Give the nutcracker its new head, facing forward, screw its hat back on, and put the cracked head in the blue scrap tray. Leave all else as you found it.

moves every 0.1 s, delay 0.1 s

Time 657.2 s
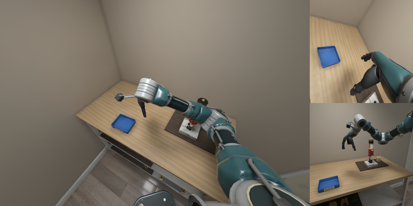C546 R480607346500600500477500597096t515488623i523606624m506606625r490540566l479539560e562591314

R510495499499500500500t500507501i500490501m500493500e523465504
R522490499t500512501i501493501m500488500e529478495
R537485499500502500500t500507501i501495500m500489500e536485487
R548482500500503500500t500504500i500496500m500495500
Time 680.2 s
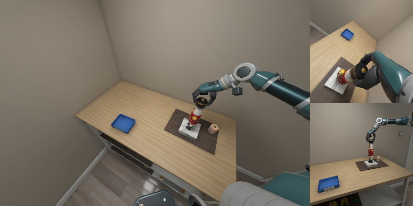C546 R561601351500600500407500538048t514514625i524577625m506576626r490542556l478542551e617553267

R499499497500447501500e479478543
R499498497500447500500
R500498498501447500500
R500499498500447500500
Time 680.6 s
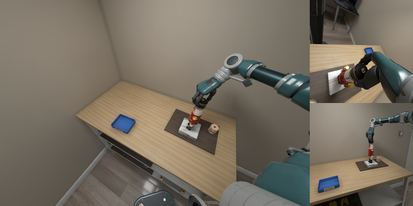C546 R561601350500600500407501463048t515513625i524576626m506576626r490542556l478542551e609545283

R500499498500447500500
R500499498500447500500t502517498i499493499m500492498r500501500e471492532
R500499498500447499500
R500499498500447499500t502516498e478491519
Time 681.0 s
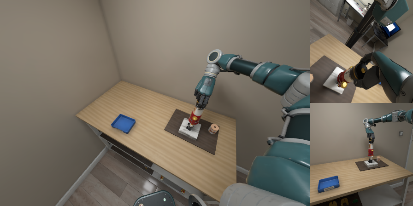C546 R562601350499600500461500408048t516513625i524577626m506576626r490542556l478542551e598542298

R500499498500454500500i499493499
R500499498500465500500m500493498
R500499499500479500500t500516498
R500499499500491499500t500518497m500492497
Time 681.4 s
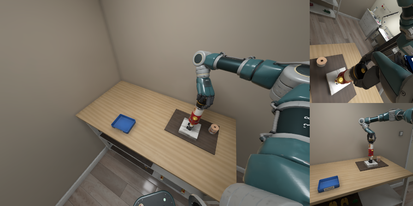C546 R562601350499600500521500402048t517513625i524577626m506576626r490543556l478542551e592539304

Rt501519497i499491499m500491497
hold
Rt501517498i499492499
R500499498500501500500t501508499i499496499m500496499
Rt500499500i500501500m501500500
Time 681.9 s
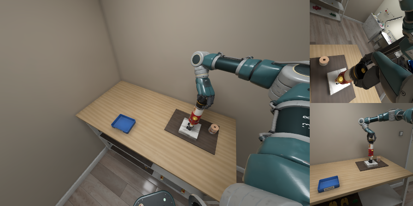C546 R562601350500600500525500403048t516514625i524577626m506576625r490543556l478542551e591539304

R499499499500503500500m500501500
R499499499500504500500t500499500i500502500m500502500
R499499499500511500500t501499500i500502500m500502500
R498499498500520500500t501497500i500503500m500503500e503501497
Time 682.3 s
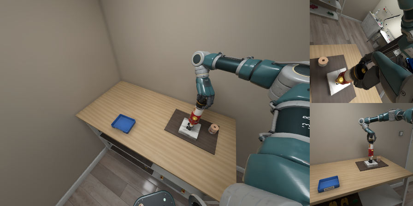C546 R562601350500600500520500402052t515511625i524579626m506579626r490543556l478542551e591539304

R498499498501532500500t500494500i500508500m500508500r500498503l500499501
R499499498501544500500t500496500i500507500r500498506l501498505
R500499498500551500500t499498500r500500505l500498504e519507483
R499499499500553501500m501501500r500500503l500500504
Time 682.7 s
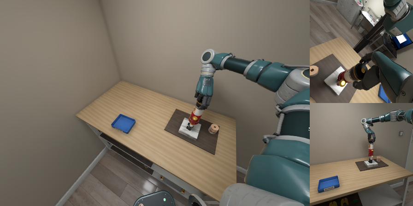C546 R562601350500600500467500405064t515507625i524586626m506586626r490541560l478540554e595541301

R498499499500553501500r500500502l500499504e525506472
R498499498500553500500l501499504
R498499498500553500500r500500502
R498499498500553501500r500500502
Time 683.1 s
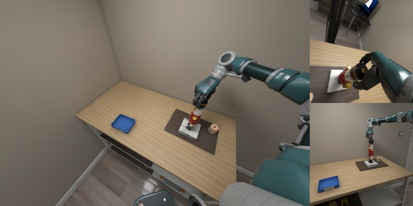C546 R562601350501600500406501465065t515507625i524587626m507586626r490541563l479539559e608545285

R499500498500553501500l500500501
R499499499501553500500r500500502
R498499499501551500500r500499501
R498499499501548500500r500499501
